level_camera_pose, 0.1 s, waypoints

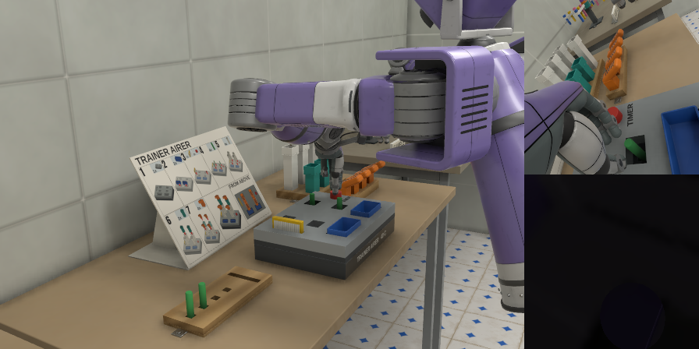R 348 321 1497, 0 100 0, -60 0 -80, 62, tips 15 8 125, 24 85 126, 6 85 126, -10 40 66. L 175 419 1342, 2 100 4, -16 5 -99, 20, tips 15 -29 124, 23 -65 125, 6 -64 125, -10 -40 66. Base. Camera 563, -1 27 96, 100 4 0
R587580624500600500440500420062t500500500i500500500m500500500r500500500 L544605585502600504484505401020t500500500i500500500m500500500r500500500 B500500500

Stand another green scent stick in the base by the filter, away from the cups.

R587580624500600500439500420063r500500499 L530601569502600504483504402021r500499499 B500501500
